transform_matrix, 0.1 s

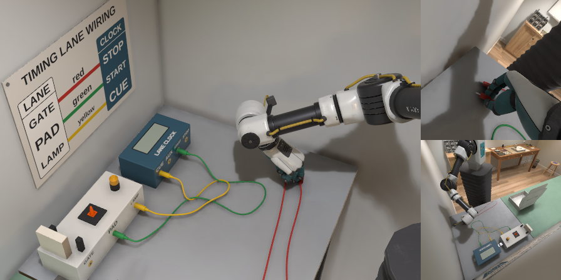R 136 -578 19, -5 -10 -99, -82 57 -2, 5, tips 15 36 124, 23 57 125, 6 56 125, -10 40 60, -21 40 54. Base. Camera 535 331 1052, -15 -72 -68, -98 20 1
matrix: -0.568 -0.821 -0.045 0.136 -0.816 0.570 -0.099 -0.578 0.107 -0.020 -0.994 0.019; gripper: 0.005; thumb: 0.015 0.036 0.124; index: 0.023 0.057 0.125; middle: 0.006 0.056 0.125; ring: -0.010 0.040 0.060; little: -0.021 0.040 0.054
base: 0.000 0.000 0.000

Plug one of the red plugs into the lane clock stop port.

matrix: -0.663 -0.746 -0.060 0.143 -0.729 0.662 -0.171 -0.581 0.168 -0.070 -0.983 0.046; gripper: 0.000; thumb: 0.017 0.054 0.117; index: 0.022 0.049 0.122; middle: 0.005 0.047 0.121; ring: -0.010 0.040 0.058; little: -0.021 0.040 0.053
